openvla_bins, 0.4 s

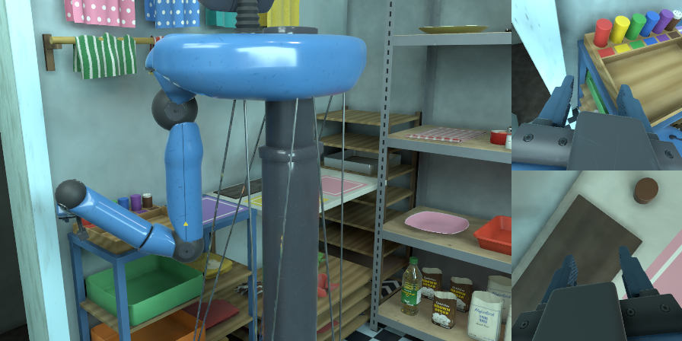R 124 -16 2223, -2 72 69, 100 -2 5, 58. L -515 132 1419, -24 32 92, 96 -8 28, 60. Base. Camera 1323, -1 -97 -24

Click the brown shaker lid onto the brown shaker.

175 119 172 127 158 135 157 128 128 128 128 128 128 163 128 128 128
